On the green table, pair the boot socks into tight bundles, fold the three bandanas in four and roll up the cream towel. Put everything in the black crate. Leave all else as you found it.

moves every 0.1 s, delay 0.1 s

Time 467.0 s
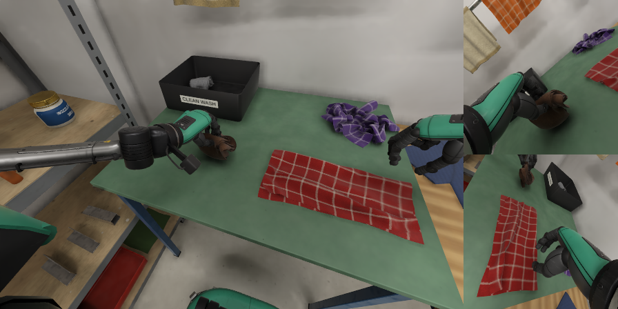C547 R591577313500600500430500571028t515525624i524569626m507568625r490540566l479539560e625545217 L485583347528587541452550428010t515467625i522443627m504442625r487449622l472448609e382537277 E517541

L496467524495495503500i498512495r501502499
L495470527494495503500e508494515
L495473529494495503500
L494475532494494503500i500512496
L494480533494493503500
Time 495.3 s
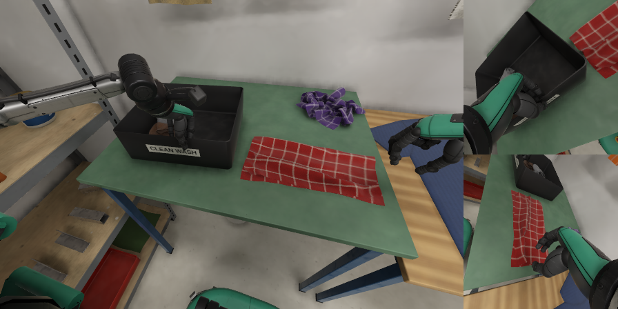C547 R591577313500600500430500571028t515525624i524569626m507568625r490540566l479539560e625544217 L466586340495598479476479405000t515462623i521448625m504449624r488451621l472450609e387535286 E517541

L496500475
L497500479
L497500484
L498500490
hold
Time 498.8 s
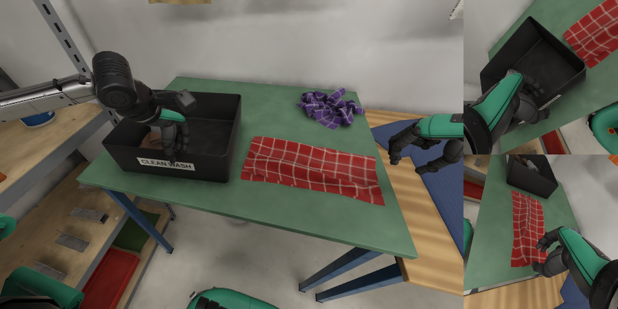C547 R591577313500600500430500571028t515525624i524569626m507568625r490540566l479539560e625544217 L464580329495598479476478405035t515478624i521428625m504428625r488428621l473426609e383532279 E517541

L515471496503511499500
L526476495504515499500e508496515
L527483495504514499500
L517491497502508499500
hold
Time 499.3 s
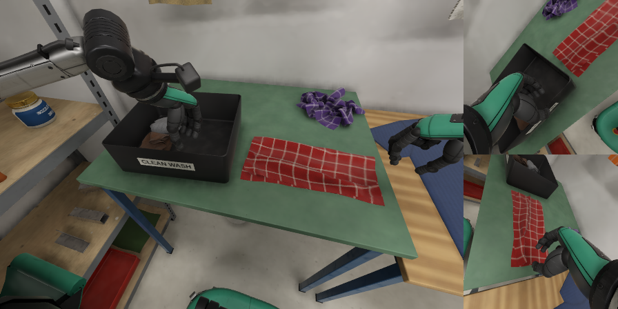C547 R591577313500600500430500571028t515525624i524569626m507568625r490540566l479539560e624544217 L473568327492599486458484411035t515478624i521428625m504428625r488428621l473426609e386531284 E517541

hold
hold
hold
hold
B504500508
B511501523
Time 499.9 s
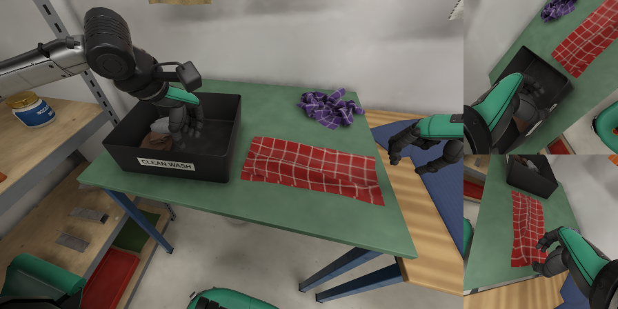C547 R591577313500600500430500571028t515525624i524569626m507568625r490540566l479539560e625544217 L474568327493599485457484411035t515478624i521428625m504428625r488428621l473426609e386531285 E517541

B520503540
B528505554
B533506565
B535506572
B535506572
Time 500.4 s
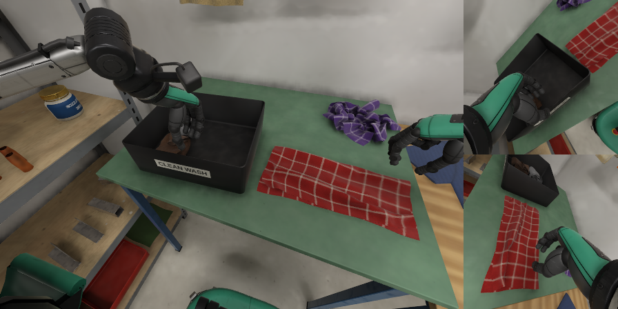C547 R591577313500600500430500571028t515525624i524569626m507568625r490540566l479539560e624544217 L474568327493599485457484411035t515478624i521428625m504428625r488428621l473426609e386531285 E517541

B533506567
B528505556
B521503542
B512501524
L500498497
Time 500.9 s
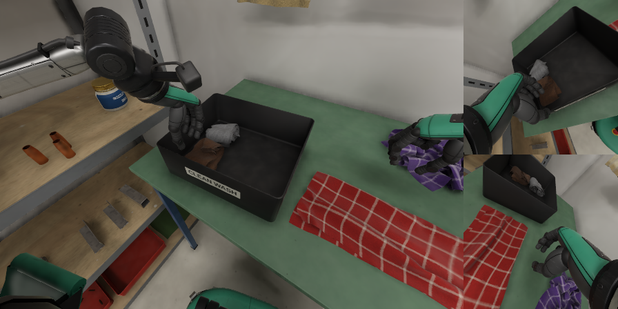C548 R591577313500600500429500571028t515525624i524569626m507568625r490540566l479539560e625544216 L474568327493599485457483411035t515478624i521428625m504428625r488428621l473426609e386531284 E517541

hold
hold
hold
hold
hold
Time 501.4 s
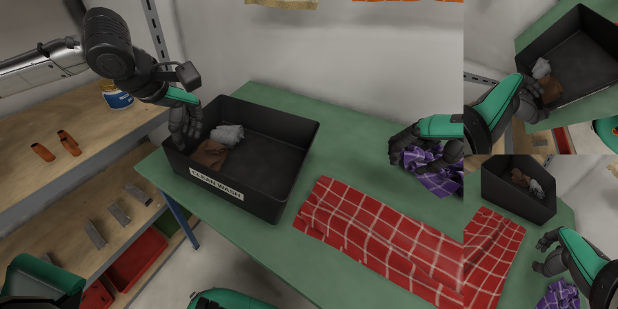C547 R591577313500600500430500571028t515525624i524569626m507568625r490540566l479539560e625545218 L474568327493599485457484411035t515478624i521428625m504428625r488428621l473426609e386531285 E517541

hold
hold
hold
hold
hold
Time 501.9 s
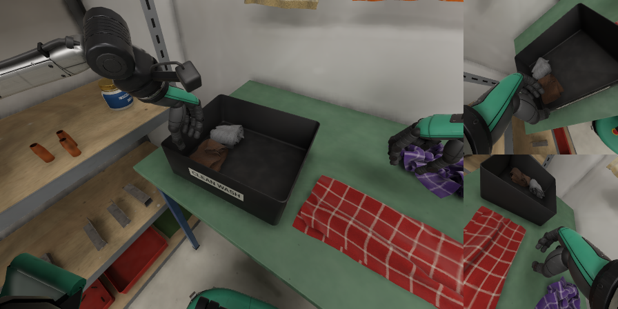C547 R591577313500600500430500571028t515525624i524569626m507568625r490540566l479539560e625544218 L473568327493599485457484411035t515478624i521428625m504428625r488428621l473426609e386531285 E517541

Lt500504501i500495502m500498501r500501500
Lt500514502i501484503m501489502r500512495l501506499
Lt500525501i502477501m501477502r501529476l504522490
Lt500528498i502473497m502471500r502531456l507535469
Lt500520496m502477498r501517458l505527459
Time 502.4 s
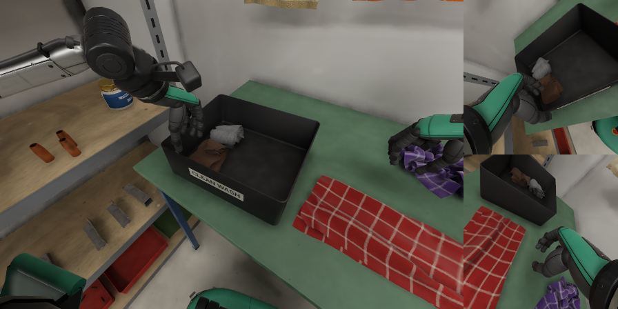C547 R591577313500600500430500571028t515525624i524569626m507568625r490540566l479539560e625544217 L474568327493599485457484411062t515492627i522413628m505417627r489443613l474435607e386531285 E517541

Lr500503473l501511464
Lr501500490l500501483
Lr501500498l501500495
Lr501500498l501500498
Lr500500498 E488501
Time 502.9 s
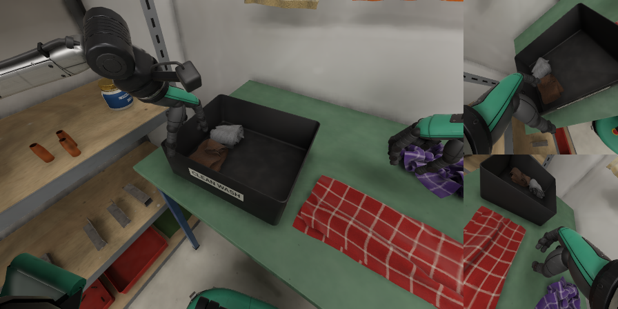C547 R591577313500600500430500571028t515525624i524569626m507568625r490540566l479539560e625544217 L474568327493599485457484411096t515512623i523395624m506394625r490460570l479462563e386531285 E517541

Ll500500498 E461504
Lr500500498l500500498 E426509
E396513
E382514
Lr500500499 E388513
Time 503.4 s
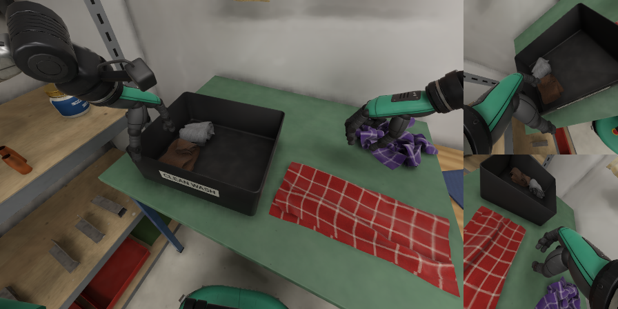C549 R570576332500600500415500553028t515525624i524569626m507568625r490540566l479539560e624544246 L452567319496599484478484404096t515512623i523395624m506394625r490460567l479461560e376530258 E504543

E415510
hold
hold
hold
hold
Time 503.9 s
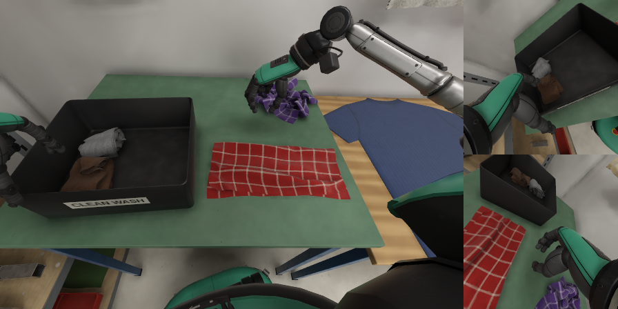C552 R523575352500600500401500515028t515525624i524569626m507568625r490540566l479539560e607543295 L420567293503599484519484403096t515512623i523395624m506394625r490460566l479461560e375529207 E480546

hold
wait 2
R500500499t500499500i500501500m500502500 L508499500500503500500t500494502i500502501m500502500
R501500497t500493500i500507500m500507500 L517499500501506500500t500486502i500507501m500507500
R501500496t500491500i500509500m500509500 L528498501501509500500t500483502i500511501m500512500
R502500495500499500500 L535498501502511500500i501512500m500512500
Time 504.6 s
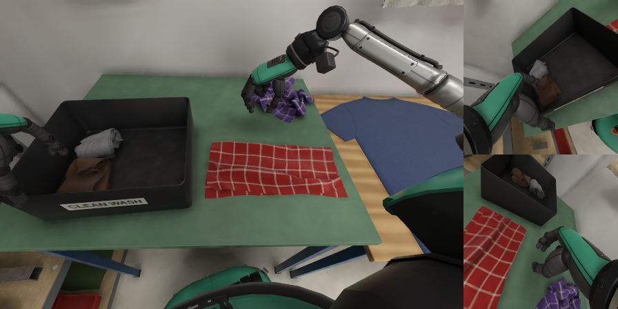C552 R522576352500600500401500514036t515521625i524572626m507573625r490540566l479539560e606543295 L424566293502599485515484402088t515503625i523400626m506399625r490460566l479461560e375529208 E480546

R502501495 L541497501502514500500t500490500i501511500m500512500
R502502494 L543498501502515500500t500490500i500511500m500512500
R502502493500499500500 L544498501502516500500t500490500i500511500m500512500
R502502493 L544498502502516500500t500497500i500510500m500510500
R503503494500499500500 L545498502502516499500t500498500i500505500m500505500e508499535
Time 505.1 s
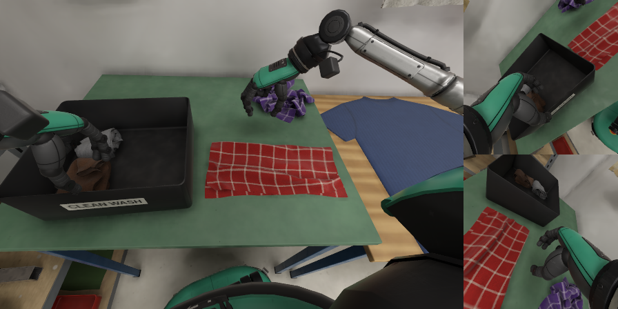C552 R523576349500600500401500512046t515516624i524578626m507578625r490540566l479539560e608542294 L444565293498599488490487401052t515486625i524418626m506418625r490460566l479461560e376531221 E480546

R503504494500499500500 L545499502502516499500t500498500i500503500m500503500
R504504494 L545499502502517499500
R504504494499498500500 L545500502502517499500t501494499i500504499m500504499r500500499l500499499
R504504495 L544500502502517499500t500499500i500500499m500501500r500499500l500499500
R504505495500498500500 L543500502502517499500i500499500m500499500
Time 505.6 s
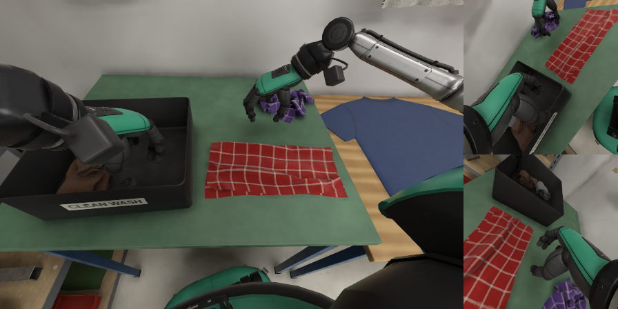C552 R525578346500600500401500510046t515516624i524578626m507578625r490540566l479539560e610541291 L467565294496600491462491408043t515482624i524424625m506424625r490460566l479461559e382531240 E480546

R504505495 L542500503502517499500t500502500e519500532
R505505495500498500500 L541501503502517498500m500499500
R505506496 L539503503502518498500
R505506496500498500500 L537506503502518498500
R506507496500498500500 L534509503502517498500
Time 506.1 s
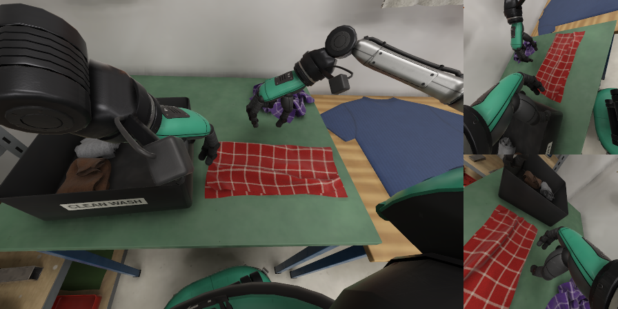C552 R527581344500600500400500508046t515516624i524578626m507578625r490540566l479539560e612539289 L488566296496600496435494424046t515484624i524422625m506423625r490459566l479460560e392533256 E480546

R506507496500498500500 L533511503502517497500
R506508496500498500500 L532513503502517497500
R506509497500498500500 L532514503501517498500
R506510497500498500500 L532516503501517498500
R506510497500498500500 L533517504501517498500e522509515
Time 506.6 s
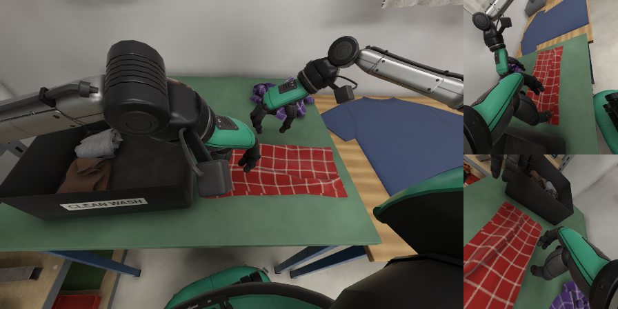C552 R530586342500600500400500504046t515516624i524578626m507578625r490540566l479539560e614538286 L505572298498600499415498447046t515484624i524422625m506423625r490459566l479460560e402538266 E480546

R506511496500498500500 L534518504501517498500
R506512496500498500500 L536519503501518499500
R505514496500498500500 L536522503500518500500
R505515496500498501500 L536523504500517500500
R504515496 L532523503500514499500
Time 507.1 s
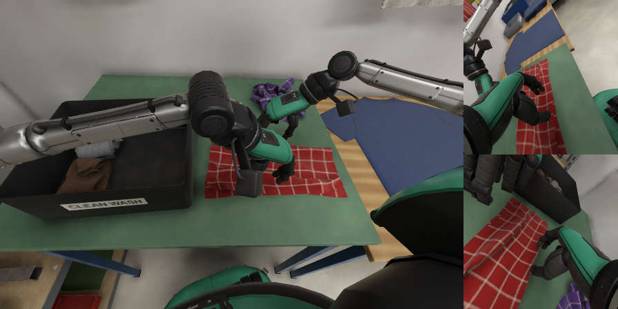C552 R533592340500600500400500500046t515516624i524578626m507578625r490540566l479539560e615537284 L523582300499600500403499475046t515484624i524422625m506423625r490459566l479460560e416543274 E480546

R503513497500499500500 L527520502500512499500
R502510497500499500500 L520516502500509499500
R501507498 L514511501501507500500
L507506501
hold
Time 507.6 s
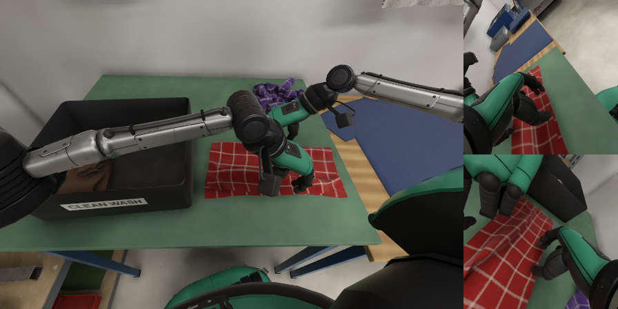C552 R534598339499600500400499499046t515516624i524578626m507578625r490540566l479539560e616536283 L534591301499600500400499493046t515484624i524422625m506423625r490459566l479460560e429548278 E480546

L500500500500500499500
hold
hold
hold
R500502499
R500504499500499500500
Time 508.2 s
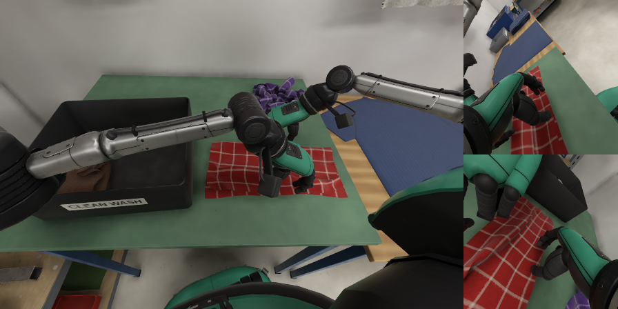C552 R534598339499600500400499499046t515516624i524578626m507578625r490540566l479539560e616536283 L534591301500600500400500493046t515484624i524422625m506423625r490459566l479460560e429549278 E480546

R500507498
R499509498
R499510498
R499509499
R500506499
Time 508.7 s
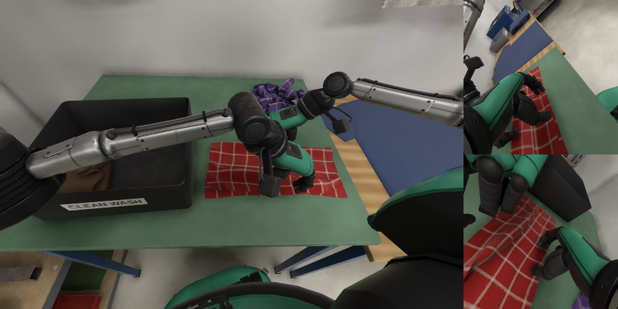C552 R534601338499600500400499498046t515516624i524578626m507578625r490540566l479539560e616537283 L534591301500600500400500493046t515484624i524422625m506423625r490459566l479460560e429549278 E480546

R500504499
R500502499
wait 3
R500500500
R500501500
hold
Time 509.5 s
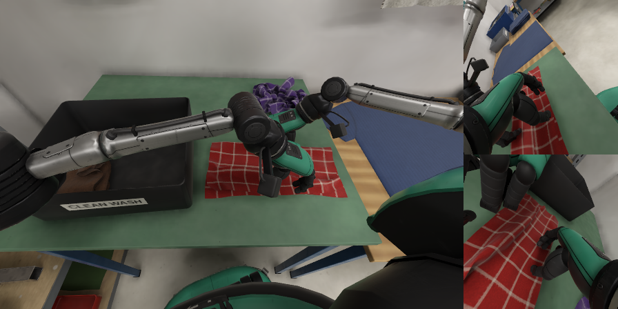C552 R533603338499600500400499498046t515516624i524578626m507578625r490540566l479539560e616538284 L534591301500600500400500493046t515484624i524422625m506423625r490459566l479460560e429549278 E480546

R500501500
R500501500
R500502500
hold
hold
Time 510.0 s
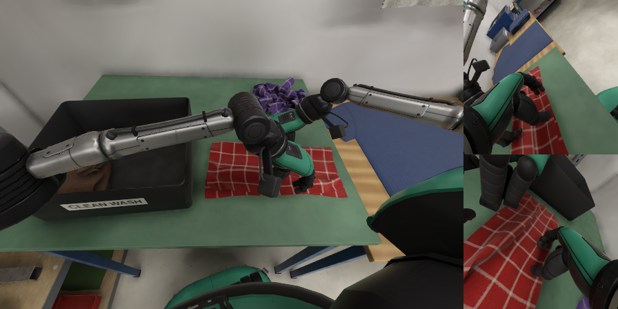C552 R534604338499600500400499498046t515516624i524578626m507578625r490540566l479539560e616538284 L534591301500600500400500493046t515484624i524422625m506423625r490459566l479460560e429549278 E480546

hold
R500500501
R500500504
R500501506
R499501507
R499501508
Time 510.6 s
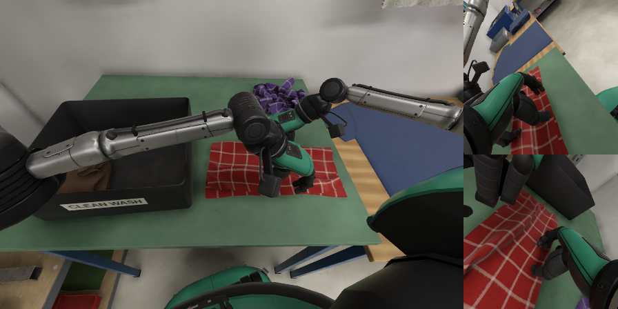C552 R534605339499600500400499498046t515516624i524578626m507578625r490540566l479539560e615539284 L534591301500600500400500493046t515484624i524422625m506423625r490459566l479460560e429549278 E480546

R500501508
R500501507
R500501507
R500501508i500499500
R500501508
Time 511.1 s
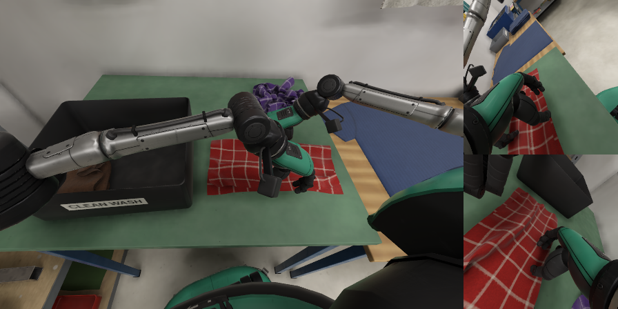C552 R533605343499600500400499498046t515516624i524578626m507578625r490540566l479539560e614542286 L534591301500600500400500493046t515484624i524422625m506423625r490459566l479460560e429549278 E480546

R500501508
R500501508i500500499
R500501506t499501500
hold
hold
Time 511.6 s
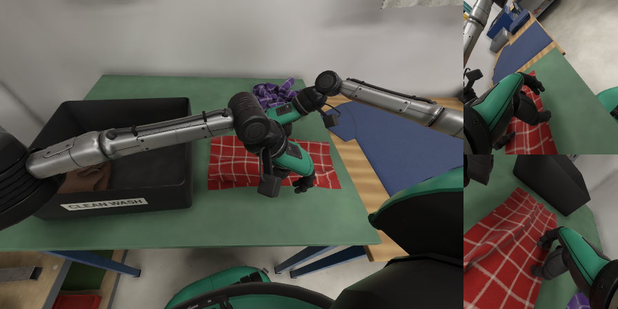C552 R533605347499600500400499498046t515516624i524577625m507578625r490540566l479539560e612544288 L534591301500600500400500493046t515484624i524422625m506423625r490459566l479460560e429549278 E480546

Ri500500501
hold
Rt499497499i500503500m500503500 L500500501t500503500i500498500m500497500
R500500500t499490500i500510500m500508500 L500501503t500508500i500492500m500492500
R500498500t499487500i500513500m500509501 L500501506t500510500i500491500m500491500
R500496500t499488500i500512500m500509501 L501502509i500493500
R499495500t500495500i500504500m500504500 L501503511m500497500
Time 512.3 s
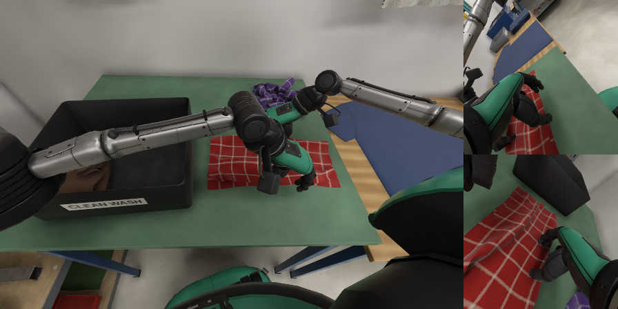C552 R533604347499600500400499498065t514506624i524588626m507586626r490540566l479539560e612544288 L534592302500600500400500493062t515492625i524415625m506415625r490459566l479460560e430549278 E480546

R499494500t501501500i500498500 L501505512
R500494501i500499500m500499499 L501506513500501500500
R500494501t501507500i500498500m500497499r500500499l500500499 L501507513
R500496501t501509500i500498500m500496500r500500497l501500497 L501508513
R500498502t500500501m500501500r500500501l501500500 L501509512500501500500
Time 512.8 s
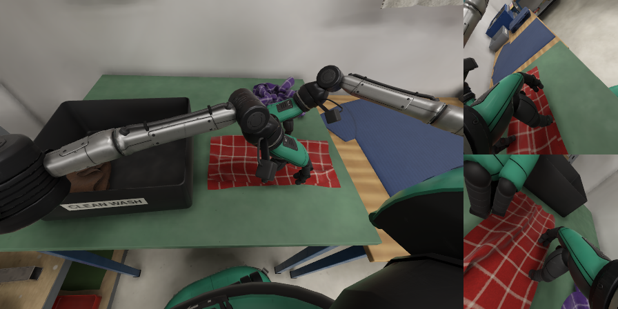C552 R533602347499600500400499498064t515508624i524589625m507586625r490540565l478539559e612544288 L535595309500600500400500494066t515494624i524413625m506413625r490459566l479460560e433550278 E480546

R500499504t500497500i500499500l500500501 L501510511
R499499507m500502500r500500502 L500512510500501500500e505501501
R499500508 L500513508500501500500
R499503506t500499500 L500512504
R500505503 L500510501
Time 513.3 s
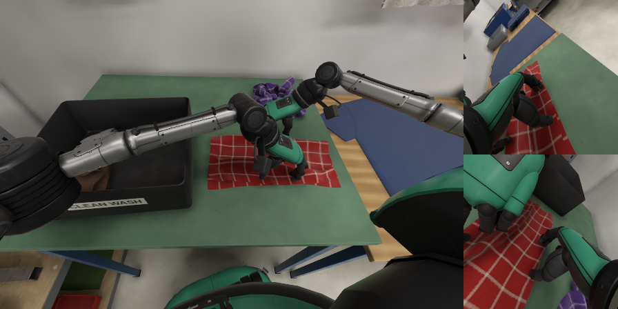C552 R533601350499600500400499498065t515507624i524587625m507587625r490540566l478539559e611545290 L535601314500600499400500496066t515494624i524413625m506413625r490459566l479460560e436551279 E480546

R501506500 L500508500
R500506499 L500506500
hold
hold
hold
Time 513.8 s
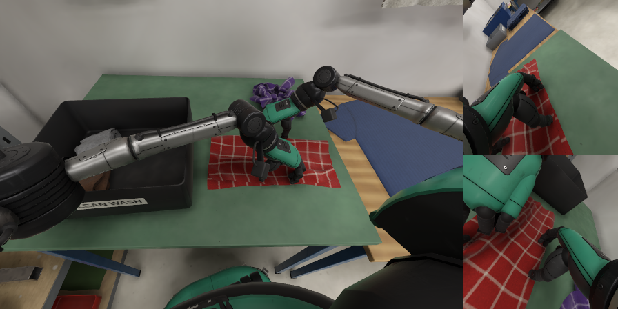C552 R533604350499600500400499498066t515506625i524587625m507587625r490540566l478539559e610546290 L535604314500600500400500496066t515494624i524413625m506413625r490459566l479460560e436553278 E480546

hold
R500501500 L500501500
R500503500 L500503500
R500504500 L500504499
R500504500 L500504499
R500505500 L499505500
L499505500
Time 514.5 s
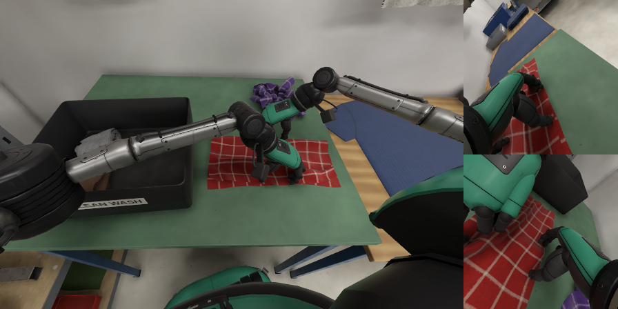C552 R533605350499600500400499498066t515506625i524587625m507587625r490540566l478539559e610546290 L535605314500600500400500496066t515494624i524413625m506413625r490459566l479460560e436554278 E480546

Rm500501501 Lm500499501
Rt500501500i500501500
Rm499502501
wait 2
Rt500503500i500498500m500498501 Lt501497500i500503500m500502501
Rt500505500i500495500m500495500 Lt500495500i500505500m500505500
hold
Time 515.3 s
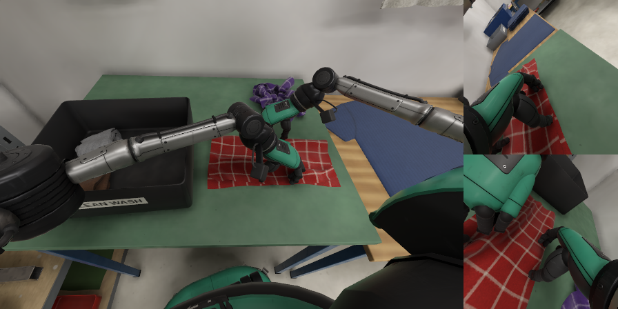C552 R533605351499600500400499498066t515506624i524587625m506586625r490540566l478539559e610547291 L535605314501600500400501496066t515494624i524413625m506413625r490459566l479460560e436554278 E480546

Rt500505500i500495500m500495500 Lt500495500i500505500m500505500
R501504500t500505500i500495500m500495500 Lt500495500i500505500m500505500
Rt500505500i500495500m500495500 Lt501495500i500505500
R501505500t500506500i500495500m500495500 L499504501t501495500i500505500m500505500
Ri500495500m500495500 Lt501495500i500505500m500504500
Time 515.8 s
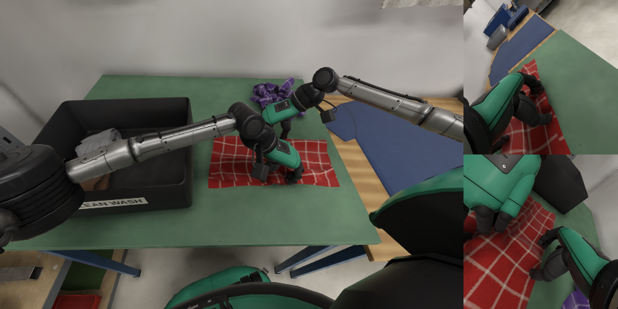C552 R533605351499600500400499498056t515509624i523580625m506579625r490540566l478539559e610547290 L535605314501600500400501496055t514489624i524419625m506419625r490459566l479460560e436554278 E480546

Rt500506500i500495500m500495500 Lt500495500i500505500m500504500
Ri500495500m500495500 Lt500495500i500505500m500504500
R501504500t500505500i500495500m500495500 L500505500i500505500m500504500
Rt501505500i500495500m500495500 Lt500496500i500505500m500504500
R501505500t501505500i500495500m500495500 Lt500496500i500505500m500504500
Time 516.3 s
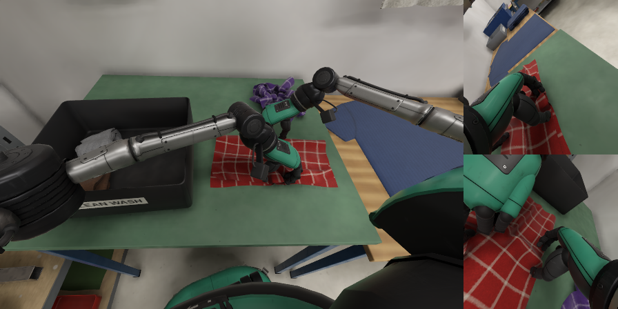C552 R533605351499600500400499498045t514513624i523574625m506572625r490540566l478539559e610547290 L536605314501600500400501496044t515484624i524425625m506425625r490459566l479460560e436554278 E480546

Rt501505500i500495500m500495500 Lt501495500i500505500m500504501
Rt500505500i500495500m500495500 Lt501495500i500504500m500504501
Rt500505500i500495500m500495500 L499504501t501495500i500504500m500504500
Rt500506500i500496500m500495500 Lt501495500i500504500m500505500
Ri500496500m500495500 L499505501t500495500i500504500m500505500
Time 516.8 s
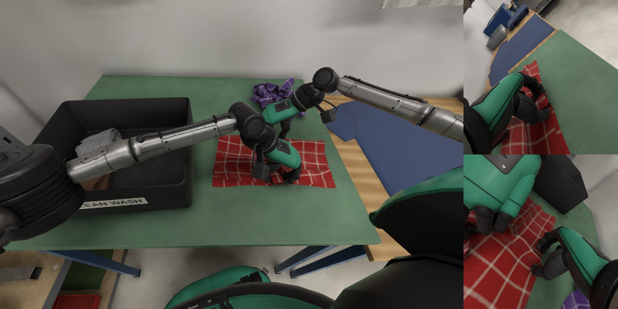C552 R533605351499600500400499498034t515517624i523567625m506565625r490540566l478539559e610547290 L536605314501600500400501496033t515480624i524431625m506431625r490459566l479460560e436554278 E480546

R500504500t501506500i500496500m500495500 Lt500495500i500504500m500504500
Rt501506500i500496500m500495500 Lt500495500i500504500m500505500
R500505500t500506500i500496500m500495500 Lt500494500i500504500
Rt500506500i500495500m500495500 Lt501494500i500504500m500505500
Rt500506500i500495500m500495500 L499504500t501494500i500504500m500505500
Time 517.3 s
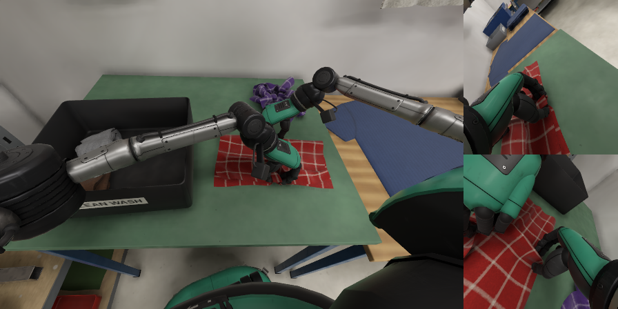C552 R533605351499600500400499498022t515522624i523562625m506557625r490540566l478539559e610547290 L536605314500600500400500496023t514475625i524437625m506438625r490459566l479460560e436554278 E480546

Rt500507500i500495500m500495500 Lt501493499i500504500m500505500
Rt500507500i500495500m500494500 Lt501493499i500504500m500505500
R501505500t500503500i500494500m500494500 L500505501t501493500i500504500m500505500
R501505500t500502499i500494499m500499499 Li500504500m500505500
R501505500i500493499m500500499 Lt500495500i500504500m500505500
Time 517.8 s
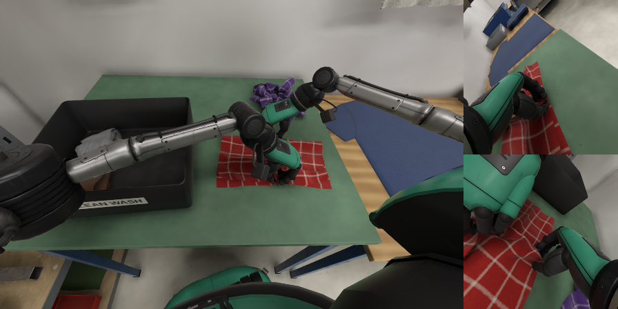C552 R533604351499600501400499498014t515525625i524556626m506552627r490540566l478539559e610546290 L536605314500600500400500496009t515468624i524443625m506444625r490459566l479460560e436554278 E480546

Ri500493499 Lt500493499i500505500m500506499
Rt500505499i499496499m500499499 L499505500t500497499i500505500m500506499
Rt501510499m500496499r500500499 Li500505500m500501500
Rt501515497i498497498m499494497r500500497l501500498 L499504500i500505499
Rt501517496i499497498m499493497 Lt501492498i499502499m499503498
